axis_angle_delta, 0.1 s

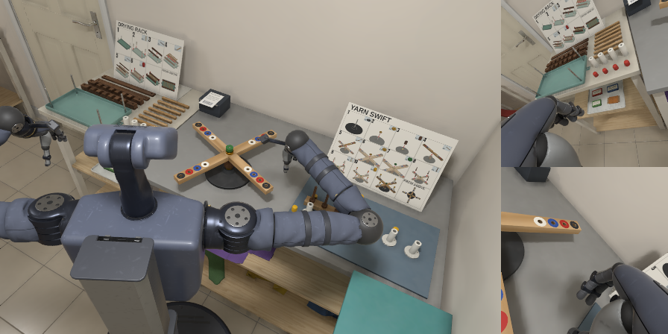R 456 -396 166, 0 1 -100, 99 -17 0, 38, tips 15 21 125, 24 73 126, 6 73 125, -10 40 66, -21 39 59. L 380 372 242, 0 0 -100, -100 0 0, 96, tips 15 12 123, 21 -106 124, 4 -106 125, -13 -107 122, -28 -104 102. Base. Camera -444 -218 1009, 72 -4 -69, 1 -100 7

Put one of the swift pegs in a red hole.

right position: -2.3 -4.6 -0.4; rotation: -0.08 0.07 -0.99 6.5; gripper: 3.8; thumb: 0.0 0.0 0.0; index: 0.0 0.0 0.0; middle: 0.0 0.0 0.0; ring: 0.0 0.0 0.0; little: 0.1 0.0 0.0
left position: 0.0 0.0 0.0; rotation: 0.63 -0.77 0.10 0.1
base: 0.0 0.0 0.0
